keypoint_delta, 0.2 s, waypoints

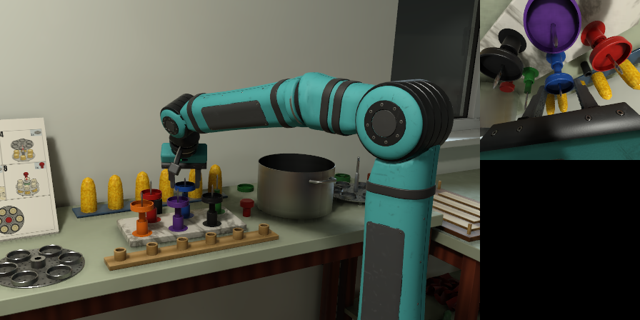R -131 394 1305, -3 87 50, -100 0 -6, 53. Camera 505, 1 24 97, 100 -3 0

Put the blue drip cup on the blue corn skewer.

R501511500511501501485500499
